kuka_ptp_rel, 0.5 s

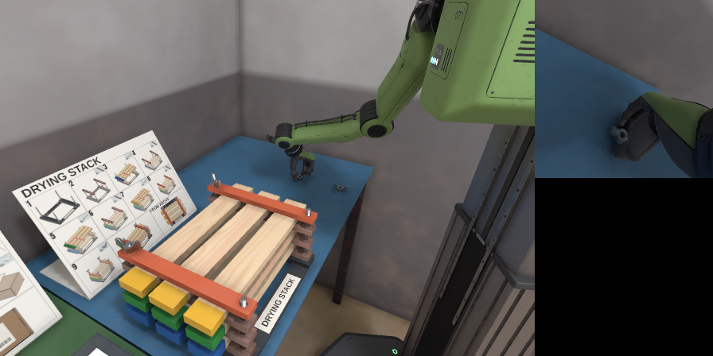R joints 5 29 68 -98 126, 322 -485 15, 0 0 -100, -71 -71 0, 33, tips 15 23 124, 24 71 125, 6 71 125, -10 40 66. Torso joints 853. Base. Camera 375 583 609, 6 -87 -50, -100 -8 3

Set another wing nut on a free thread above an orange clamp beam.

GRIP(17.0)
SET_thumb({thumb_x 0.2, thumb_y 4.6, thumb_z 0.0})
SET_index({index_x 0.0, index_y -4.5, index_z 0.0})
SET_middle({middle_x 0.0, middle_y -4.9, middle_z 0.0})
